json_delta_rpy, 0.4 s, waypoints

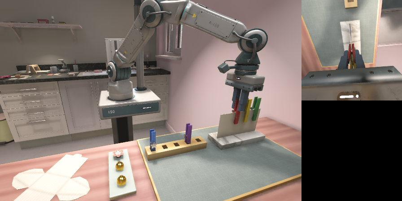R 534 390 160, -1 1 -100, -100 -1 1, 17. Base. Camera 925 -54 363, -91 25 -33, 27 96 -1

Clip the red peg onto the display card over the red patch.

{"arm": {"position": {"x": 0.6, "y": -0.6, "z": -2.2}, "rotation": {"roll": -0.2, "pitch": 0.3, "yaw": -0.3}, "grip": 0.29}, "base": {"forward": -0.2, "left": 0.0, "turn_left": 0.0}}
